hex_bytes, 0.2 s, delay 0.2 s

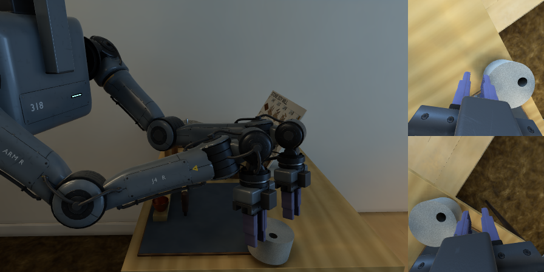R 110 426 558, 3 98 -18, -69 -11 -72, 22. L 227 443 683, 4 98 -18, -69 -10 -72, 23. Base. Camera 528, 0 32 95, 100 1 0

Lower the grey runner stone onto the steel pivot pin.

7AF7AB91C8057EC7B6C2C79A7A99138068047D6C21800800800
